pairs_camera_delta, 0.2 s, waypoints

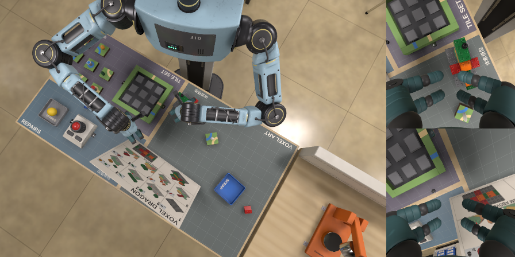R -265 3 983, 1 15 99, 55 83 -13, 31, tips 19 -22 109, 19 25 110, -19 25 110, -19 -24 110. L -45 -84 996, -16 -13 98, 85 -52 7, 20, tips 19 18 109, 19 -18 109, -19 -17 109, -19 18 109. Base. Camera 1115, -1 -15 -99

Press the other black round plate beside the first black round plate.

R: position x=-10 y=-7 z=+9 rotation rx=-0.1 ry=-1.9 rz=-12.9 grip=-6 thumb thumb_x=+0 thumb_y=+3 thumb_z=-1 index index_x=+0 index_y=-2 index_z=-1 middle middle_x=+0 middle_y=-2 middle_z=-1 ring ring_x=+0 ring_y=+1 ring_z=-1 | L: position x=+3 y=+25 z=-8 rotation rx=+5.5 ry=-5.4 rz=-9.3 grip=-1 thumb thumb_x=+0 thumb_y=+1 thumb_z=+0 index index_x=+0 index_y=+0 index_z=+0 middle middle_x=+0 middle_y=-1 middle_z=+0 ring ring_x=+0 ring_y=+0 ring_z=+0 | base forward=+0 left=+0 turn_left=+0.0
